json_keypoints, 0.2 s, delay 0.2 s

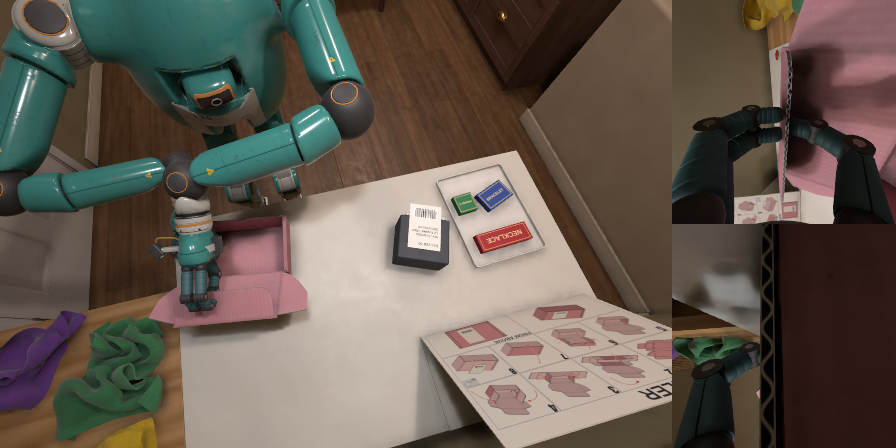R 497 -122 34, 81 -10 -58, 12 99 -1, 5, tips 0 -11 129, 12 12 129, -12 10 130. L 623 -61 168, 82 -13 -56, -55 9 -83, 2, tips 0 11 129, 12 -8 131, -12 -8 130. Base. Camera 736 159 751, -35 8 -93, 24 97 0
{"right": {"points": [399.8, -109.6, 104.1, 495.0, -134.1, 34.2, 498.0, -109.4, 34.0], "thumb": [0.0, -11.0, 128.6], "index": [11.5, 11.6, 129.0], "middle": [-11.5, 10.3, 130.3]}, "left": {"points": [524.3, -45.6, 234.7, 616.8, -60.1, 158.9, 628.7, -62.1, 176.9], "thumb": [0.0, 10.7, 129.1], "index": [11.5, -8.3, 130.6], "middle": [-11.5, -8.0, 130.4]}, "base": [0.0, 0.0, 0.000]}

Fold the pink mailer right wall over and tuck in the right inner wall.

{"right": {"points": [400.4, -109.2, 103.5, 496.1, -131.5, 34.0, 498.5, -111.7, 33.8], "thumb": [0.0, -4.2, 124.6], "index": [11.5, 7.4, 127.2], "middle": [-11.5, 2.0, 126.3]}, "left": {"points": [484.6, -40.9, 296.9, 557.8, -51.9, 198.8, 591.7, -57.4, 238.9], "thumb": [0.0, 27.3, 129.2], "index": [11.5, -27.5, 130.2], "middle": [-11.5, -27.3, 130.0]}}
